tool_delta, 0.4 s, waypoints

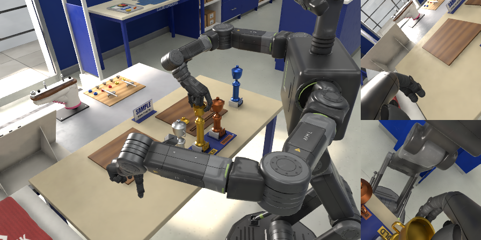R 40 687 1068, 0 100 0, 87 0 -49, 47, tips 15 16 124, 24 78 125, 6 78 125, -10 40 64, -21 40 57. L -168 631 593, 0 100 -1, 58 0 -82, 65, tips 15 -7 124, 24 -87 126, 6 -87 125, -10 -40 66, -21 -39 59. Base. Camera 926, -3 58 82, 100 6 0

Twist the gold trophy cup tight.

R501500500500499589484t501522496i499488499m500487497r500500495l500500497 L501500499500500500501t500500500i500499500m500500500r500500499l501500499 B500500500
